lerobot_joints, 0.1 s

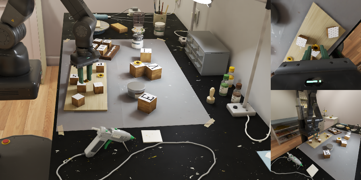R joints 17 31 112 0 37 -143, 379 -165 86, 0 0 -100, -81 -59 0, 31. Torso joints 416. Base. Camera 370 -1443 764, 15 86 -49, 99 -15 5
{"j1.pos": 16.8, "j2.pos": 31.1, "j3.pos": 112.4, "j4.pos": -0.1, "j5.pos": 36.6, "j6.pos": -142.8, "grip.pos": 28, "t1.pos": 415.6, "forward.pos": 0.0, "left.pos": 0.0, "turn_left.pos": 0.0}

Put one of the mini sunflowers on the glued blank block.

{"j1.pos": 12.6, "j2.pos": 31.8, "j3.pos": 106.3, "j4.pos": -0.1, "j5.pos": 42.0, "j6.pos": -144.2, "grip.pos": 28, "t1.pos": 415.6, "forward.pos": -0.2, "left.pos": 0.2, "turn_left.pos": 0.0}
